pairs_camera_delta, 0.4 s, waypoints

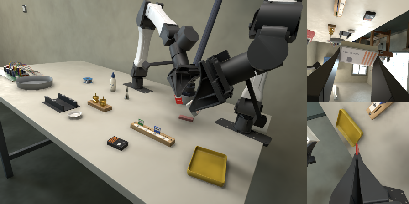R 78 -26 606, 17 92 -35, -36 38 85, 2. L 109 9 464, -80 35 49, -43 23 -87, 54. Camera 335, 10 -92 -37

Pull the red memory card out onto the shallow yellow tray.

R: position x=+29 y=+64 z=-54 rotation rx=-2.5 ry=-1.9 rz=-3.8 grip=-2 | L: position x=+11 y=+13 z=-32 rotation rx=+0.3 ry=-5.8 rz=-1.9 grip=-10
